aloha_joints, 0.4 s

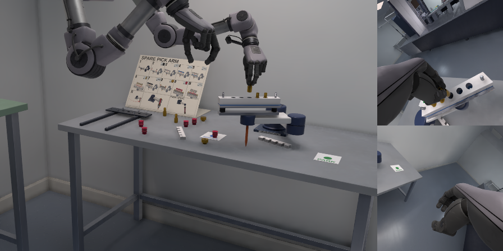R joints 13 16 128 15 -102 11, 480 -321 409, 1 0 -100, 100 -1 1, 32, tips 15 23 124, 23 71 125, 5 71 125, -11 40 66, -27 37 59. L joints 33 -2 77 31 -92 -58, 594 154 271, -1 0 -100, -42 91 0, 3, tips 16 -36 124, 21 -53 125, 5 -55 125, -12 -43 56, -28 -40 51. Torso joints 634. Base. Camera 691 -1491 564, -19 94 -28, 98 21 3
[0.570, -0.043, 1.341, 0.540, -1.598, -1.015, 0.03, 0.016, -0.036, 0.124, 0.021, -0.053, 0.125, 0.005, -0.055, 0.125, -0.012, -0.043, 0.056, -0.028, -0.040, 0.051, 0.233, 0.286, 2.226, 0.265, -1.785, 0.184, 0.34, 0.015, 0.023, 0.124, 0.023, 0.071, 0.125, 0.005, 0.071, 0.125, -0.011, 0.040, 0.066, -0.027, 0.037, 0.059, 0.634, 0.000, 0.000, 0.000]

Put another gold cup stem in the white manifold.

[0.568, -0.043, 1.337, 0.540, -1.586, -1.018, 0.00, 0.016, -0.046, 0.121, 0.021, -0.048, 0.123, 0.005, -0.049, 0.122, -0.012, -0.043, 0.056, -0.028, -0.040, 0.051, 0.233, 0.287, 2.226, 0.267, -1.785, 0.186, 0.34, 0.015, 0.023, 0.124, 0.023, 0.070, 0.125, 0.005, 0.071, 0.125, -0.012, 0.040, 0.065, -0.027, 0.038, 0.059, 0.634, 0.000, 0.000, 0.000]
